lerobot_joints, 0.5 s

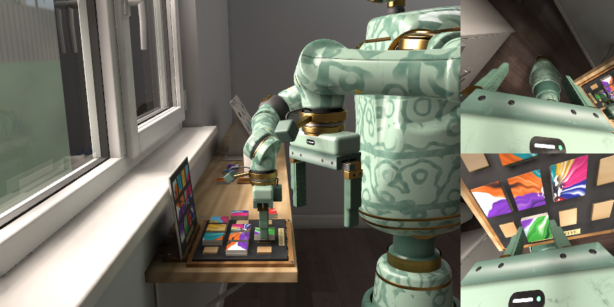R joints 70 11 -97 97 -147 98 60, 364 9 46, 0 0 -100, 0 -100 0, 49. L joints 102 107 -95 135 -127 112 -153, 259 437 239, 0 0 -100, 57 -82 0, 110. Torso joints 368. Base. Camera 329 1181 480, 9 -98 -20, -100 -9 -4
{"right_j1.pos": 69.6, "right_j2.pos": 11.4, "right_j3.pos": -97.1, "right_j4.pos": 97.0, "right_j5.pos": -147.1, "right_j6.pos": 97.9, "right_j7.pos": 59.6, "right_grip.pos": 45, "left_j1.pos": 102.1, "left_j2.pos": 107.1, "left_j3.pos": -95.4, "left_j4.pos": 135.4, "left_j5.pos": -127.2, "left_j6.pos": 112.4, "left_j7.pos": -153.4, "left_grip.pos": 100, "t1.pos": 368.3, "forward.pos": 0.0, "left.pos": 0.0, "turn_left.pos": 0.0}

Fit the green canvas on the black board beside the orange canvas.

{"right_j1.pos": 68.3, "right_j2.pos": 11.3, "right_j3.pos": -97.6, "right_j4.pos": 95.6, "right_j5.pos": -147.7, "right_j6.pos": 96.5, "right_j7.pos": 59.5, "right_grip.pos": 36, "left_j1.pos": 102.1, "left_j2.pos": 107.0, "left_j3.pos": -95.3, "left_j4.pos": 135.4, "left_j5.pos": -127.2, "left_j6.pos": 112.4, "left_j7.pos": -153.4, "left_grip.pos": 100, "t1.pos": 368.3, "forward.pos": 0.0, "left.pos": 0.1, "turn_left.pos": 0.0}
